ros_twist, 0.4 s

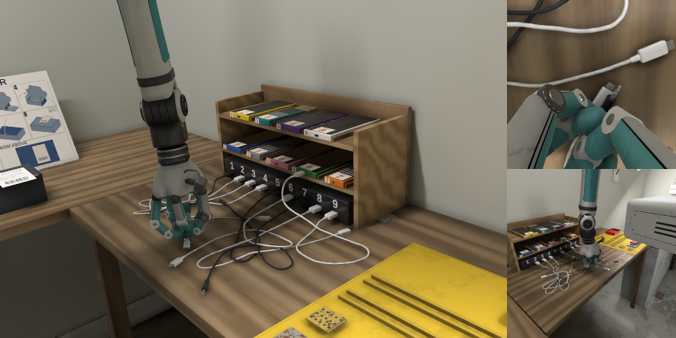R 458 33 15, 1 -15 -99, -64 76 -12, 7, tips 0 -2 134, -21 7 90, 10 14 133, 14 3 115, 10 -7 116. Base. Camera 165 -793 459, 45 83 -34, 86 -50 -7

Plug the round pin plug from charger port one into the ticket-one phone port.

twist: {linear: {x: 0.010, y: 0.010, z: -0.014}, angular: {x: 0.10, y: -0.08, z: -0.09}}
gripper: {position: 0.006}
thumb: {thumb_x: 0.000, thumb_y: 0.000, thumb_z: 0.000}
index: {index_x: 0.000, index_y: 0.000, index_z: 0.000}
middle: {middle_x: 0.001, middle_y: 0.003, middle_z: 0.002}
ring: {ring_x: 0.000, ring_y: 0.000, ring_z: 0.000}
little: {little_x: 0.000, little_y: 0.000, little_z: 0.000}
cmd_vel: {linear: {x: 0.000, y: 0.000}, angular: {z: 0.000}}
